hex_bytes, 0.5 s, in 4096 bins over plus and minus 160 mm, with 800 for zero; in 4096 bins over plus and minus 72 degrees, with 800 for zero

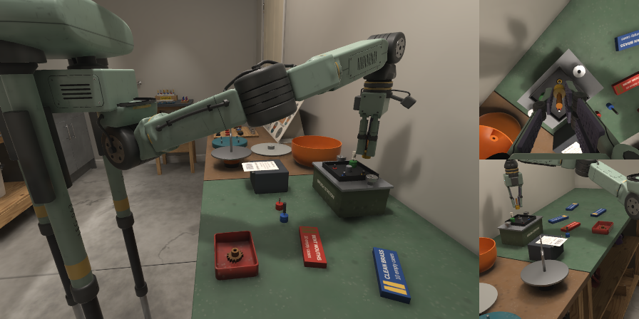R 346 205 634, 0 100 0, -63 0 -78, 20. Base. Camera 382, -1 35 94, 100 2 0

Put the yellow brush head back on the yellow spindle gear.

8047FCA06800800800FFF800800800
